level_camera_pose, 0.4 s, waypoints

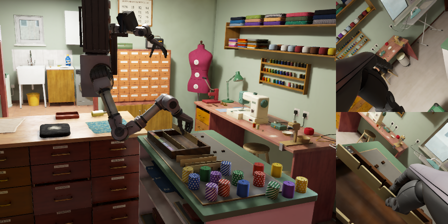R 112 552 1746, 4 100 3, 84 -5 54, 0, tips 15 41 124, 21 54 126, 5 52 125, -11 49 122, -28 48 109. L -72 167 2453, 0 100 0, -99 0 -11, 96, tips 15 12 123, 26 -105 124, 5 -106 125, -16 -106 122, -40 -102 103. Base. Camera 1545, 1 24 97, 100 -3 0
R528638687504600503584495554000t500500500i500500500m500500500r500500500l500500500 L482542863500600500401500489096t500500500i500500500m500500500r500500500l500500500 B500500500

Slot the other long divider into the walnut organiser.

R528640686505600505583493556000t505533482i498478489m500491495r500494497l500501500
